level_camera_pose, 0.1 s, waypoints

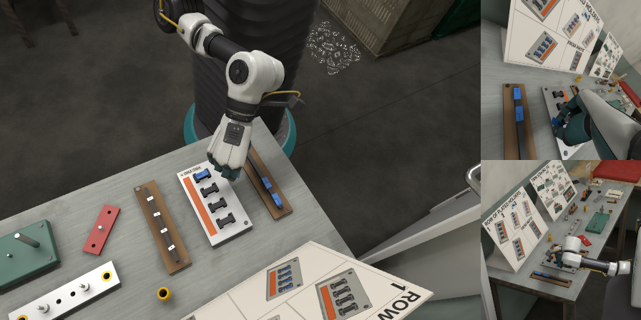R 32 630 309, -2 100 -5, -27 -6 -96, 2, tips 15 34 125, 16 58 126, 7 44 66, -10 41 59, -22 40 53. Base. Camera 684, 7 88 47, 100 -8 0
R508658327498600495473494404002t500500500i500500500m500500500r500500500l500500500 B500500500

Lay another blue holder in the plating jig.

R497658321502600495535495407000t501508498i501493497m500501499r500499500l500501499
